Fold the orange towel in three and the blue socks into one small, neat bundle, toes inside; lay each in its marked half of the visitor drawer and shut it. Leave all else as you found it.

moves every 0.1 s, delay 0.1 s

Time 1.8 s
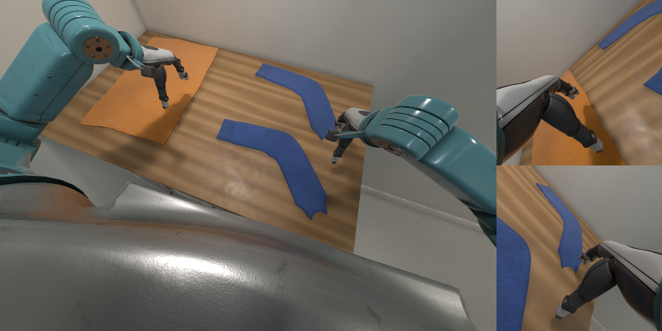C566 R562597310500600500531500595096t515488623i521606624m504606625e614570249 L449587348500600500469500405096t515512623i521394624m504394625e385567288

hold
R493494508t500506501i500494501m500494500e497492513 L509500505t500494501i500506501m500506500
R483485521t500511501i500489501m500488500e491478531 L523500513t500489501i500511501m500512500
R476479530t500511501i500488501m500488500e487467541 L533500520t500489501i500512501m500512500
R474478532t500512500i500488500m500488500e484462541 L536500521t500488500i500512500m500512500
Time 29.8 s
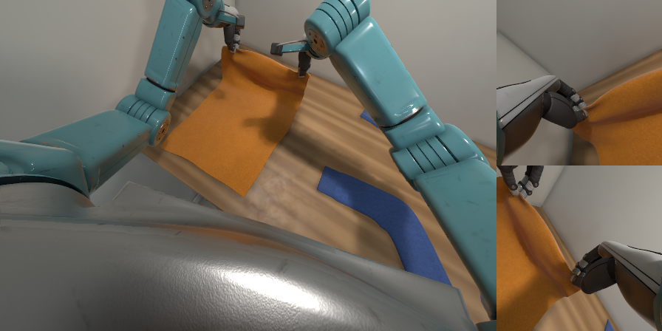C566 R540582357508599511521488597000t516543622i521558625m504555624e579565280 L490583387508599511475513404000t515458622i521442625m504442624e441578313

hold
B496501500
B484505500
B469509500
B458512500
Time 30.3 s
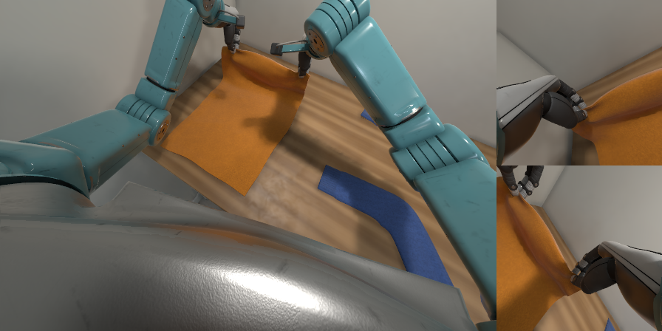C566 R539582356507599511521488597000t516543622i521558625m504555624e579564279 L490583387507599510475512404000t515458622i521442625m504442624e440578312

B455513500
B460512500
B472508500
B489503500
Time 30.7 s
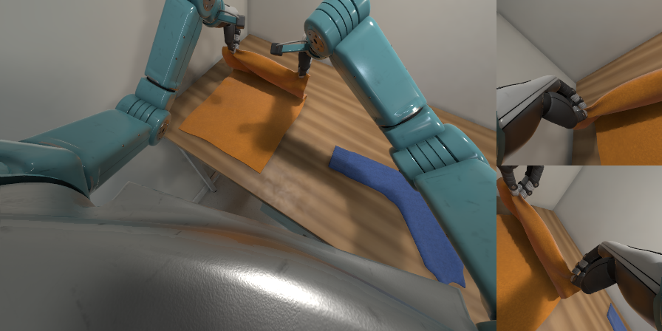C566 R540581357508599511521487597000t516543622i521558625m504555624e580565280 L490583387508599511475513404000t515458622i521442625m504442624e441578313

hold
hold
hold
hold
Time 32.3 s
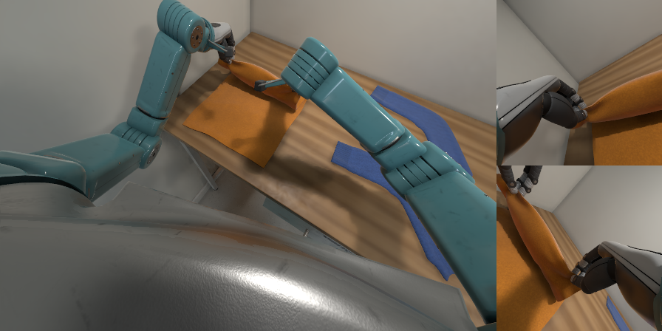C566 R536587349516596524523473594000t516543622i521559625m504555624e580573276 L486587380516596524476527407000t515457622i521442625m504442625e431590301

R495522492501500499500 L495521492
R496522494 L496521494501500500500
R498514496 L497514497
R500505499
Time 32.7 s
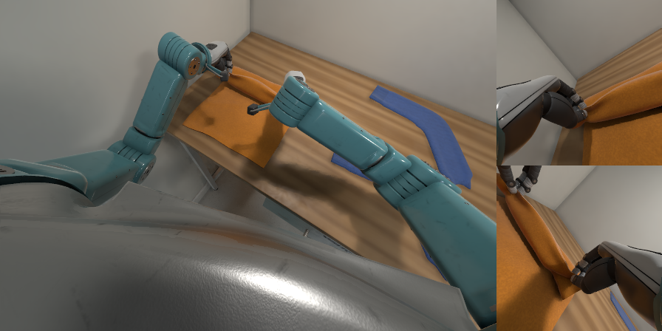C566 R533597345519594528523468592000t516543622i521559625m504555624e579578272 L484597376519594528477532408000t515457622i521442625m504442625e427595293

hold
L500500500
hold
Rt502515494i499485494m501496498 Lt502485493i499514494m500506497
Rt500502499i500495498m500503500 Lt501498499i499504498m500499499
Rt499487502i500506500m500511501 Lt500513502i500493500m500491500
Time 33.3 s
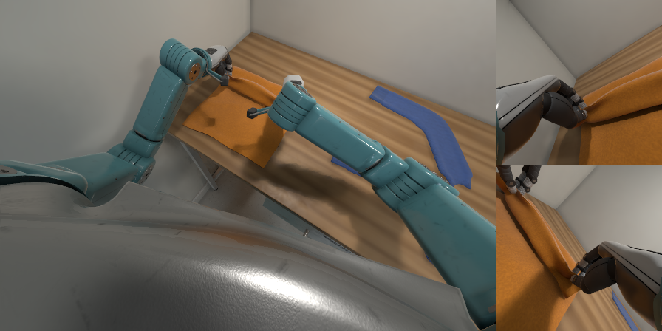C566 R533598344519594528523468592000t516543622i521559625m504556624e579579271 L484598375519594528477532408000t515457622i521442625m504442625e426596292

Rt499482503i500510500m500513501 Lt500518503i500489501m500489501
Rt499480502i500512500 Lt500519502i500488501m500490501
Rt500490501i500507500 Lt500510501i500493500m500495500
Ri500502500 Lt500503500i500498500m500499500
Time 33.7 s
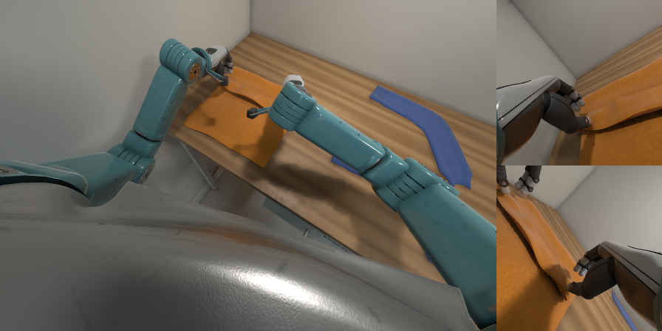C566 R533598344519594528523468592029t515525624i521569625m504569625e579579271 L483598376519594528477532408029t515475624i521431626m504431625e426596292

Rt500501500
R499499495t500496500i500504500m500505500e503499500 L499499495t500504500i500496500m500496500
R497498485e503501498 L497498485m500495500
R496491483e502500499 L496491483i500496500
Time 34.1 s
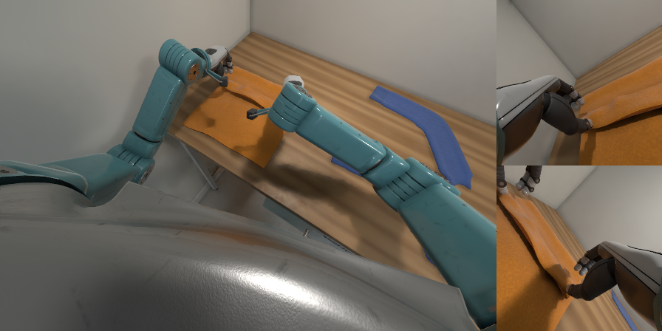C566 R532598343519594528523468592035t515522624i521572625m504572625e579579271 L483598374519594528477532408035t515478624i521428625m504428625e426596291

R497480488e500495504 L497480488
R503477504497500502500 L504478504497500501500
R512486523492500505500 L513486523492500505500
R520496538489500507500 L521495537488500508500
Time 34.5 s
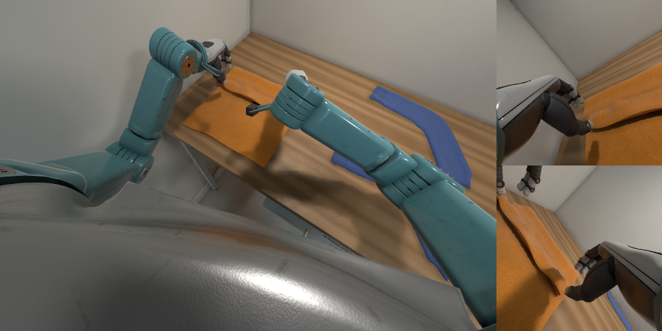C566 R533591341517595526523471593039t515520624i521574625m504574625e580577273 L484591372518595526477530407040t515481624i521426626m504426625e426595293

R523501544487500509500 L525501543487500509500
R523503544487500509500 L525503544487500508500
R522504543488500509500 L524504542487500508500
R519504536491500508500 L520503535490500507500
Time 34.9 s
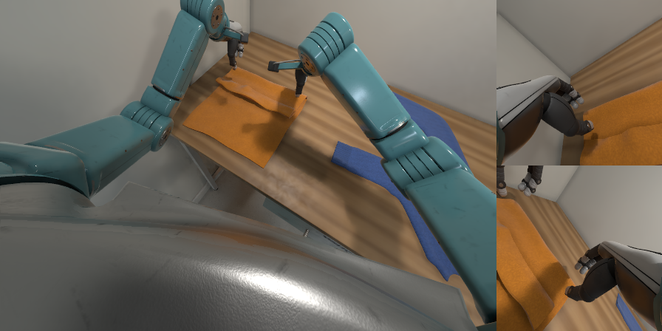C566 R542592358506600507526492596040t515520624i521574625m504574625e579570277 L493592389505600507474508404040t515481624i521426626m504426625e441581310

R511502520495500505500 L511502519495500504500
R503500506499500501500
hold
L500500500
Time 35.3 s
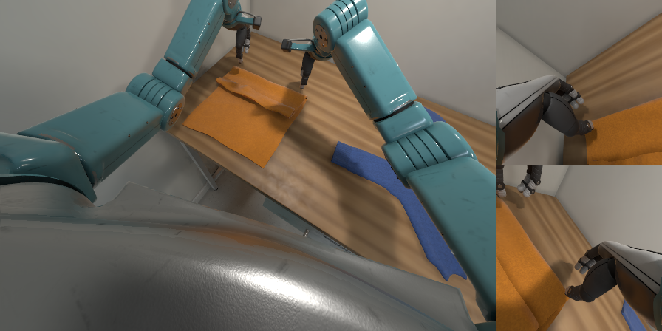C566 R545592365500600500526500597040t515520624i521574625m504574625e576564281 L497592396500600499474499403040t515481624i521426626m504425625e451570318

R501501500
hold
hold
R501501501
hold
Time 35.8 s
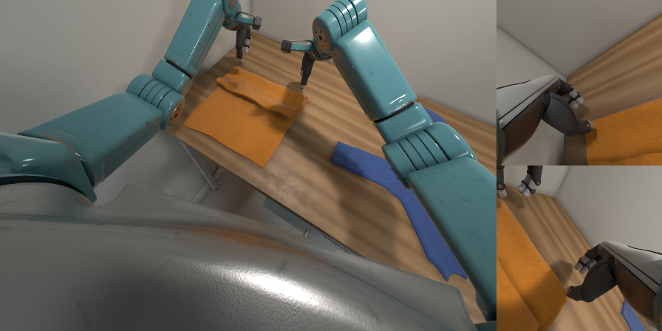C566 R545592365500600500526500596040t515520624i521574625m504574625e576565281 L497592396500600500474500403040t515481624i521426626m504425625e451570317

hold
hold
R495513495500499500500e503506496 L494514494
R492526490e503513492 L489527489501499500500
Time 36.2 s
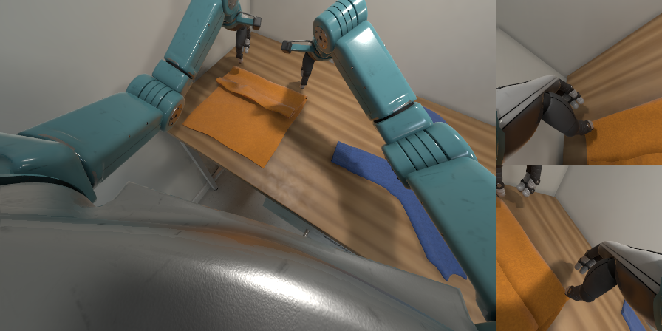C566 R546593365500600500526500596040t515520624i521574625m504574625e576565281 L497592396500600500474500403040t515481624i521426626m504425625e451570317

R494528492 L490529491
R497520497 L496521497
R500514500 L500514500
R500510500 L501509500
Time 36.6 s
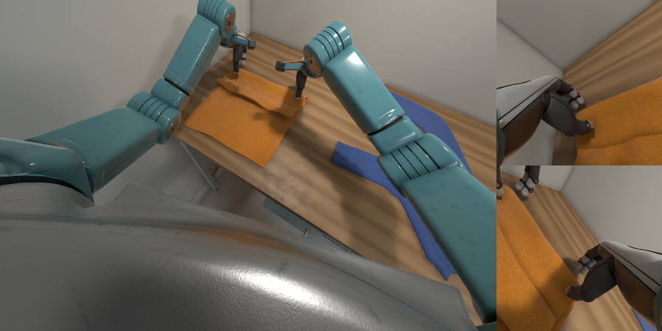C566 R543602362500600500526500597040t515520624i521574625m504574625e577570278 L494602393500600501475501403040t515481624i521426626m504425625e447578313

L500505499
hold
L500502500
hold
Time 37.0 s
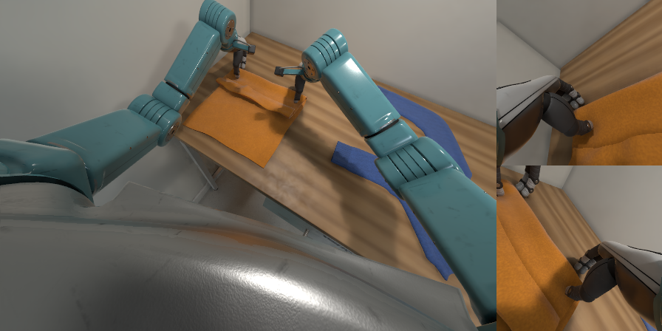C566 R543605362500600500525500597039t515520624i521574625m504574625e576571278 L494605393500600501475501403040t515480624i521426626m504425625e447578313

hold
R500502500t500499500
L500503500
R500503500
Rt501498501 L500504500
Rt501500500i500499500m500499499 Lt500499500i500501500m500501500
Rt501506499i500496499m500497499 Lt501490499i500507499m500503500
Rt500502500i500499500m500498500 L500504500t502480496i500513497m501506498
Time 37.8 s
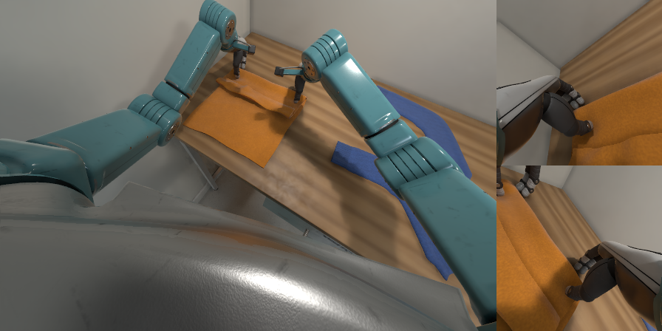C566 R543605363500600500525500597038t515520624i521574625m504574625e576571278 L494605393500600501475501403039t515480624i521426626m504426625e447578313

Rt500504500i500499500 Lt503473493i499517496m501509498
Rt501513498i500493499m500497499 Lm500508498
Rt501500500i500501500m499500500 L500503501t500492498i500505499
Rt501509498i500495499m500496499 L500503500t499502502i500500501m500502501
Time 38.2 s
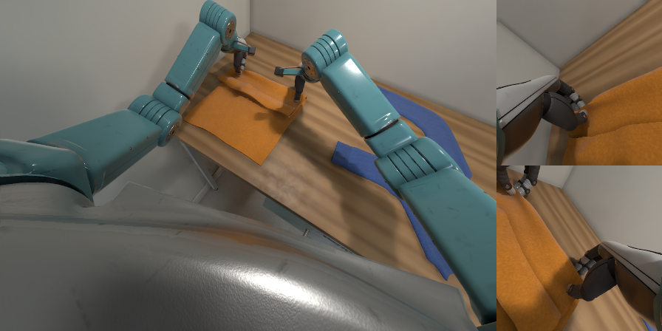C566 R543605362500600500525500597028t515526623i521569624m504571624e576571278 L494606393500600501475501403006t517458620i520441623m504435623e447579312

Rt501512497i500493499m500494499 L500503500t499505502i500499501m500500501
R500503501 Lt499506502i500498501
R500503501t501507499 L500504500t499506503m500500501
Rt500501500i500499500m500498500 Lt499507503i501497502
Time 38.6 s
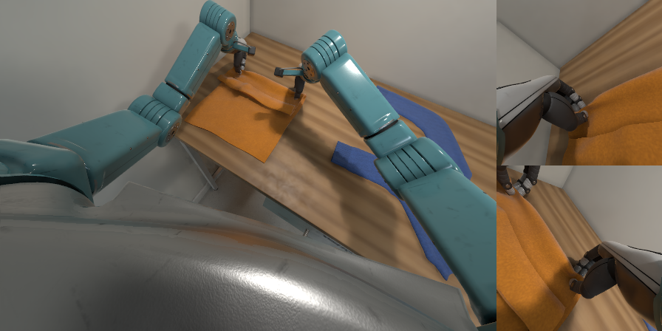C566 R543606362500600500525500597014t516536621i521563624m504566624e576571278 L494606393500600501475501403008t516461621i520440623m504436624e447579312

Rt500497502i500501501m500500501 Lt499507503
R501503501t499496502
R501504500t499495502i500501501m500500501
Rm500499500 Lm500501500
hold
R500504499m500499500 L499505498t499507502
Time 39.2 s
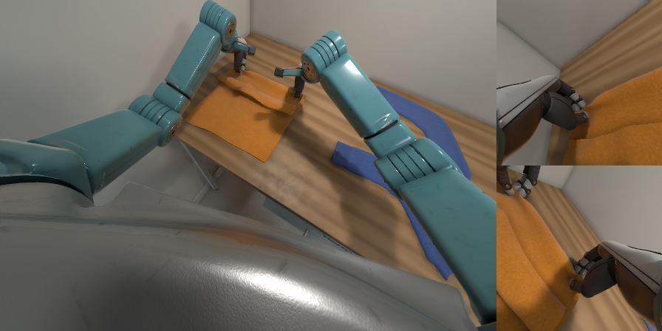C566 R543606363500600501525499597015t516535622i521565625m504565625e576571278 L494606393501600501475501403010t516462622i521438625m504436625e447579313

R499504497t499494502i500501500m500500501 L499505496t499508502i500498500m500499500
R499504495m500501500 L498505495i500500501m500501500
R499504494t500504500i500494499m500498499 L498505494t499509503m500502501
R499505494t501513496i500487497m500494498 L498505494t499503502i500505500m500504501
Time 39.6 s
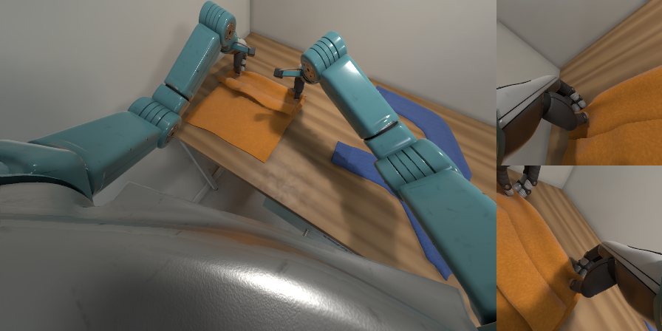C566 R543605362500600501525499597016t516534623i521566625m504566625e576571278 L494606392501600501475501403011t516462622i521437626m504437625e446579312

R499504494t502519492i499484494m500492497 L498505494m500504500
R499504494t502517493i499486495m500492497 L497505494t500500502i500507500m500505500
R500504494 L497505494i500506500m500506500
R499503494 L497506494t500500501i500507499
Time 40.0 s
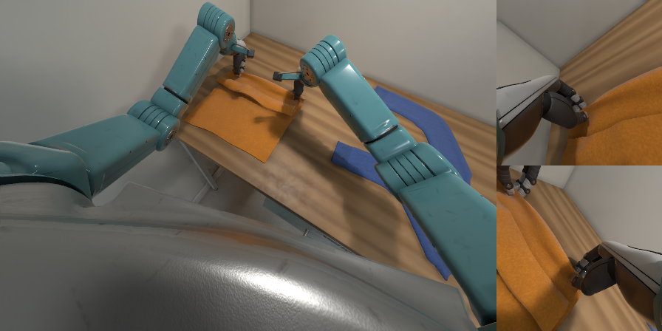C566 R542606359500600501525499597003t516542621i521560624m504560623e577573276 L493605390501600501475502403005t515461623i522441626m504440626e445581311

R499504495i500487495 L498506494t500498501i500509499m500507499
R499504496t502514494i500486495m501494498 L498506495t500497500i499509498m500503498
R500504497 Lt500498500i499503498
Rt501515494 L499506498t501490497i498511496m500508497
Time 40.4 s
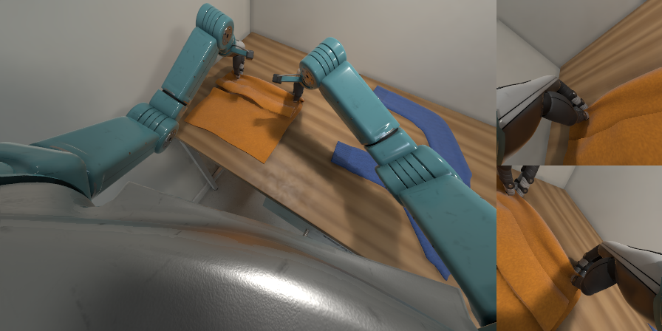C566 R542606358500600501525499597003t517542621i522560624m504560623e578574276 L493605388501600502475502403002t515460625i522445627m504442627e444582310

Rm500494498 Lt502481492i498518493m500511496
R500505499 L499505499t503474488i498523491m501514495
Ri498485495
Li498522490
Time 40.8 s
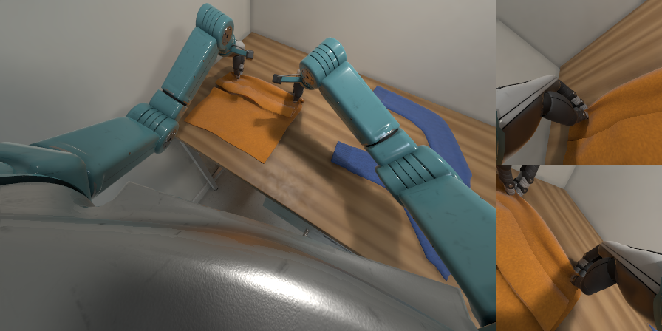C566 R542606358500600501525499597002t517542621i522560624m504560624e578574276 L493605388501600501475501403000t515460624i521445627m504444626e444582310

Rt501516494
Rt502516493m501493498
R500502498i500484494 L499503498
R498487495500500499500t502517493 L496489495500500500500m500511494
R495471490502500498500 L493472490502500498500
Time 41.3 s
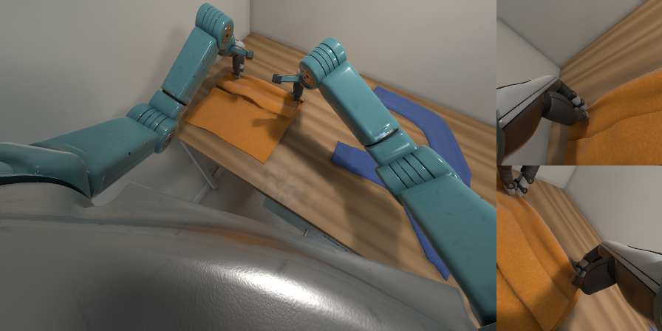C566 R541605357500600500525499597002t516542622i521560625m505559624e578574275 L492605387500600501475501403000t516460625i522446627m505445626e444582310

R491460485504500497500i499484494m500493497 L490461485504500497500
R488460481505500496500m500492497 L488462481504500497500
R485464477505500496500e501491506 L486466478505500497500
R484470475505501496500t502518492i499483493e504485507 L485470476505500497500
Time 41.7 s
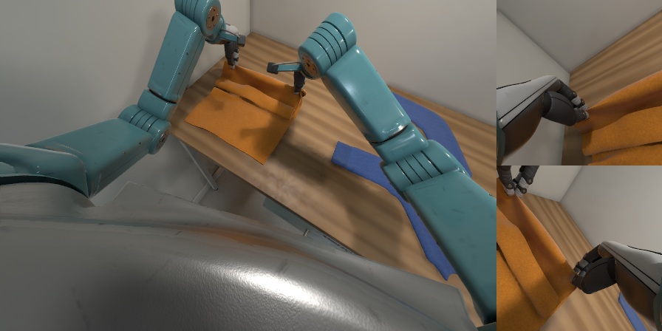C566 R538591352504600506525493597002t516542622i521559625m505559625e579571277 L489591382504600506475507403000t515460625i522446626m504446626e439583309

R490482483503501497500e505487506 L489481483503500498500
hold
hold
hold
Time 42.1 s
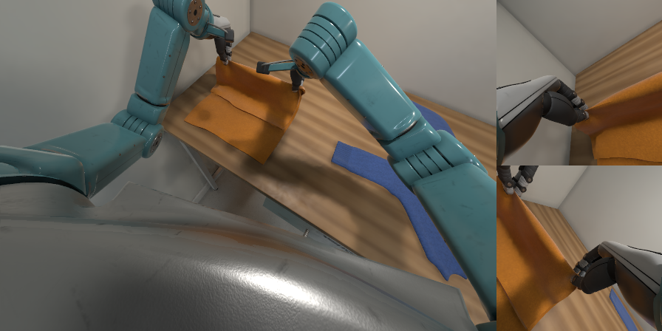C566 R534583345508599511526488596002t516542622i521559625m504559625e580567278 L484583375507599511475512404000t515460625i522446626m504446626e435584307

hold
R500499500
hold
R499499500
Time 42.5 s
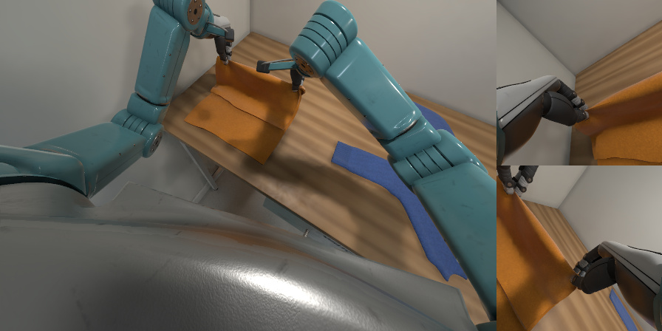C566 R534583345508599510525488596002t516542622i521559625m504559625e580567279 L484583375507599511475512404000t515460625i522446626m504446626e435584308

R499499500
hold
hold
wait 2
B496501500
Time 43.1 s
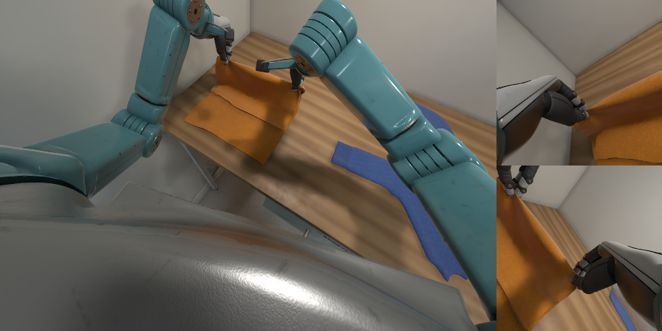C566 R534582345508599510525488596002t516542622i521559625m504559625e580566279 L484583375507599511475512404000t515460625i522446626m504446626e435584308

B484505500
B469509500
B457512501
B453513501
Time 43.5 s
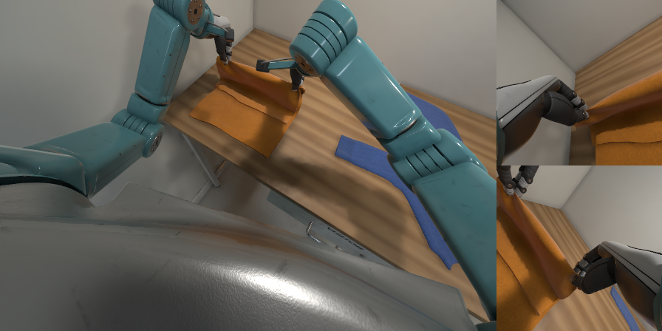C566 R534582345508599510525488596002t516542622i521559625m504559625e581566281 L484583375507599510475512404000t515460625i522446626m504446626e436584309

B458512500
B470509500
B486505500
hold
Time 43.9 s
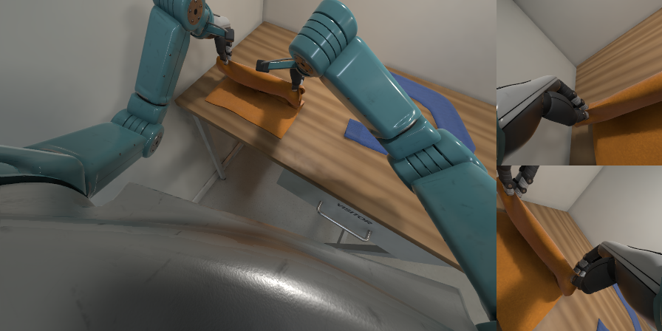C566 R534582345508599511525488596002t516542622i521559625m504559625e581567280 L485583375507599511475512404000t515460625i522446626m504446626e436584309

hold
hold
hold
hold
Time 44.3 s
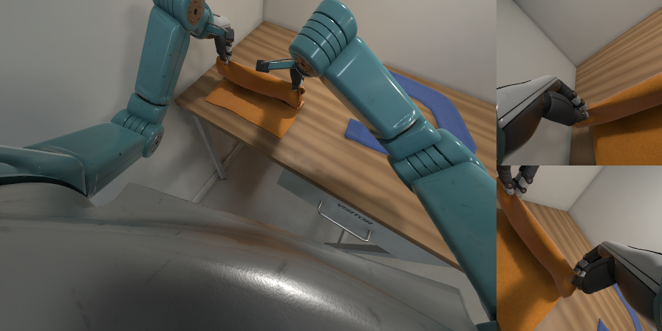C566 R534582345508599510525488596002t516542622i521559625m504559625e580567279 L484583375507599511475512404000t515460625i522446626m504446626e435584308

hold
hold
hold
R495506490505500497500 L495505491505500497500
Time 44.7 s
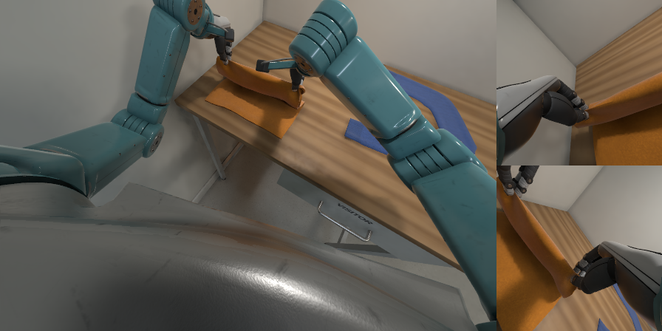C566 R534582345508599510525488596002t516542622i521559625m504559625e580567279 L484583375507599511475512404000t515460625i522446626m504446626e435584308

R489512480510500494500 L490511481510500493500
R487515477512500493500 L488515477512501492500
R488516480511500493500 L489515480511501493500
R492519485506500495500 L492518486506500495500
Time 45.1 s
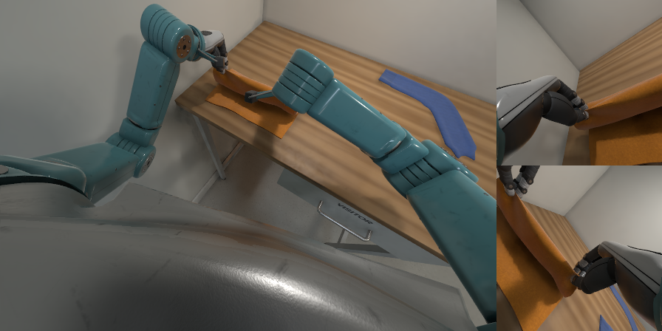C566 R530587338516596524524473593002t516542622i521559625m504559625e580571276 L481587369516596524476527407000t515460624i522446626m504446626e428592298

R493520489503500498500 L494520490503500498500
R495521491 L495521492
R496520493 L496520493501500500500
R498513496e501503497 L498513496
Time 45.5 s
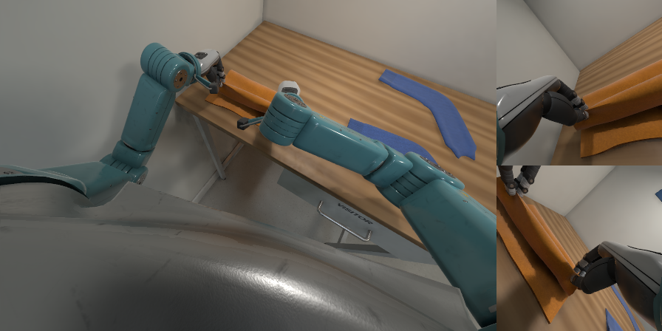C566 R527595333519594528523468592002t516542622i521560625m504559625e579576273 L479595364519594528477532408000t515460624i522446626m504446626e422598286

hold
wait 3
Lt503474488i497521491
Rt501510496i500489496m500496498 Lt502483493i498513495m500504497
Rt499494501i500501499m500504500 Lt500502498i499497498m500493499
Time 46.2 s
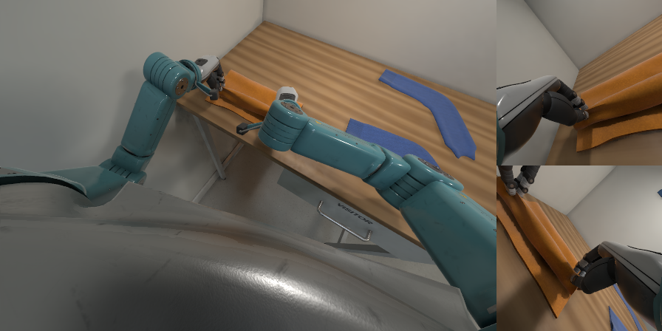C566 R527598333519594528523468592002t516542622i521560625m504559625e580577272 L478598364519594528477532408000t515460624i522446627m504446626e421599283

Rt499483502i500509500m500510500 Lt500514500i499486499m500486499
Rt499482502i500510500m500510500 Lt500517500i499483500m500485500
Rt499485501 Lt500515501i500486500
Rt500494501m500502500 Lt500506500i500495499m500496500
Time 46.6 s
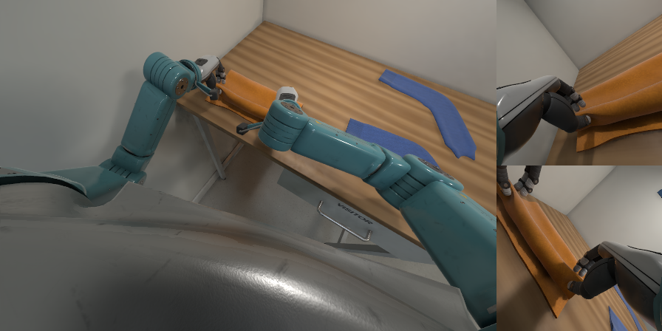C566 R527598333519594528523468592026t515527624i521568625m504568625e580577272 L478598364519594528477532408026t515473624i521432626m504432625e421599283

Rt500499500 Li500500499
R500500499t500498500i500502500m500502500 L500500499t500501500i500499500
R498500492t500496500i500504500m500505500 L498499492t500504500i500496500m500496500
R496497484i500504500 L496497484t500504500
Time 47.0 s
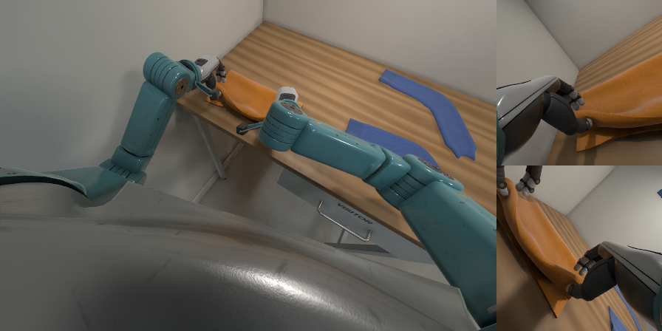C566 R527598332519594528523468592033t515523624i521571625m504571625e580577272 L478598363519594528477532408032t515477624i521429625m504430625e420599283

R496489484 L496489484i500497500
R498481490500500499500t500498500i500502500m500502500 L498481491t500503500i500498500m500498500
R503476504t500497500i500502500m500502500 L503475505t500503500i500497500m500497500
R508474518500500500500t500498500i500502500 L508474517
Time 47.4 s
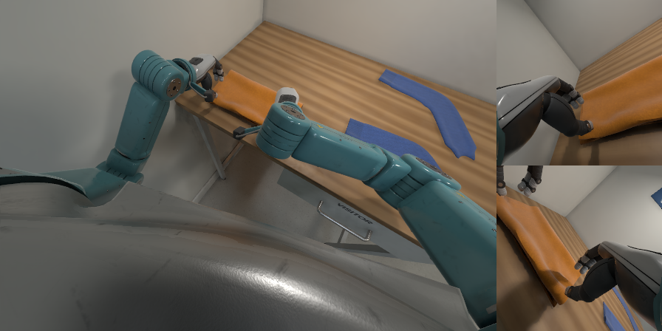C566 R526593327519594528523468592040t515519624i521574625m504575625e579577273 L477593358519594529477533408040t515480624i521426625m504426625e419599282

R512477528 L513477527
R514481531e507483509 L514482531
R510489521 L509489521
R504496509 L504496508
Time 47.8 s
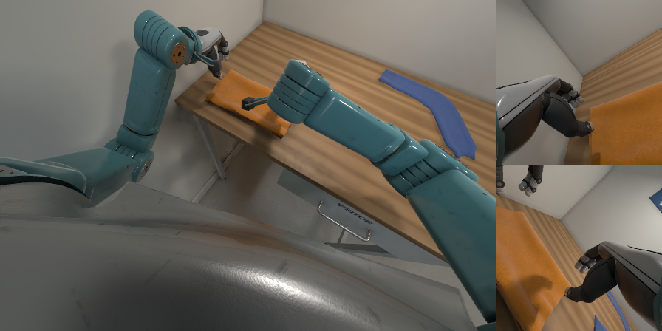C566 R531583338519594528523468592043t515518624i521576625m504576625e580571276 L482583369519594528477532408044t515483624i521423625m504423625e426594295

hold
hold
hold
hold
hold
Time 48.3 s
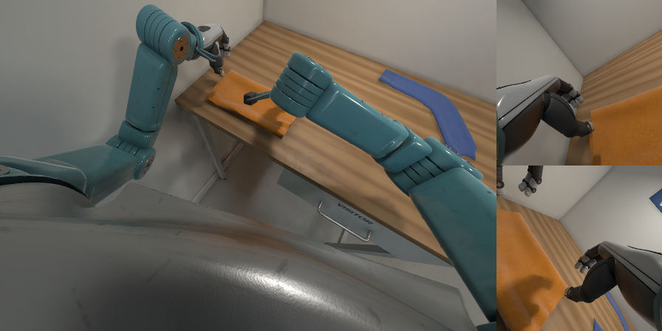C566 R531582339519594528523468592043t515518624i521576625m504576625e581570277 L483583370519594528477532408044t515483624i521423625m504423625e427593297

R500501499
hold
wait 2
B503499495
B511496482
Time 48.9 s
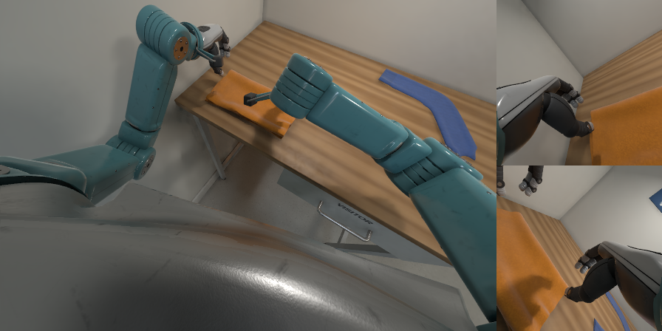C566 R531583339519594528523468592043t515518624i521576625m504576625e581570277 L483583370519594528477532408044t515483624i521423625m504423625e427593296

B518493468
L502501502 B520492464
B515495473
hold
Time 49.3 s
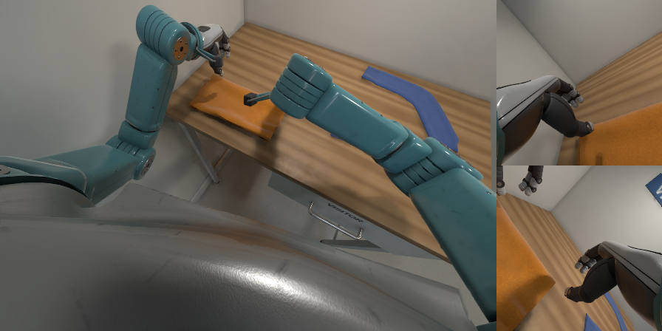C566 R531583339519594528523468592043t515518624i521576625m504576625e580570276 L482583370519594528477532408044t515483624i521423625m504423625e427593296

L498499499500500499500 B501500498
B500500499
B502499496
B503498494
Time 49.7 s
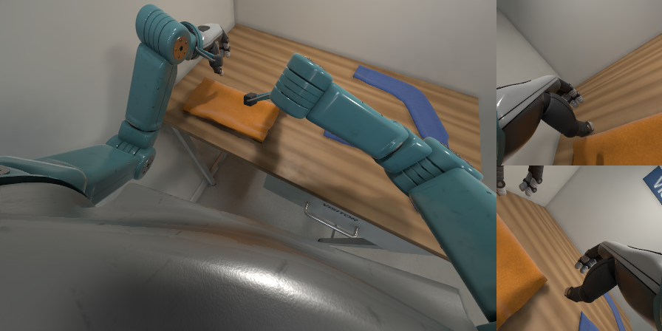C566 R531583339519594528523468592043t515518624i521576625m504576625e581570277 L483582370519594528477532408044t515483624i521423625m504423625e428593297

B504498492
B505498491
B506498489
L500500500 B507498488
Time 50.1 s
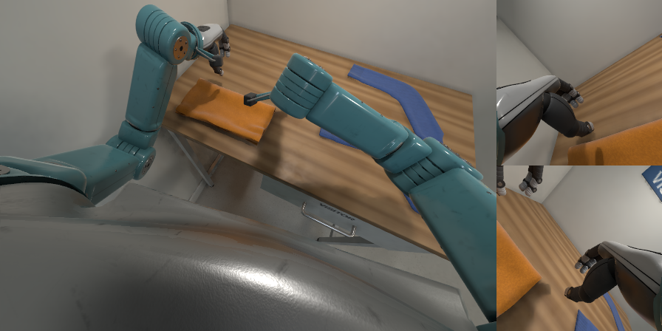C566 R531583339519594528523468592043t515518624i521576625m504576625e581570277 L483582370519594528477532408044t515483624i521423625m504423625e427593297

B508498487
B508497486
B508497485
B509497484
